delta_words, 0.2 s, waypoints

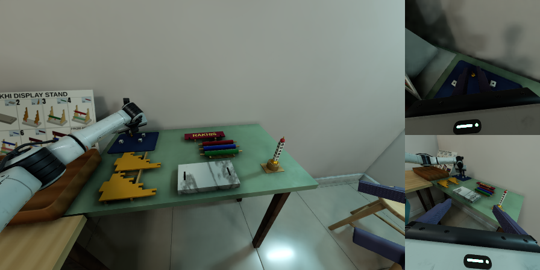R 295 247 135, -65 33 68, 73 4 68, 128. L -395 397 638, -47 69 55, 76 0 65, 24. Base. Head 14 33. Camera 431, 0 54 84, 100 0 0

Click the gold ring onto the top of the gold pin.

L right 0 tipaway 0 close 24 B500500500 E500500
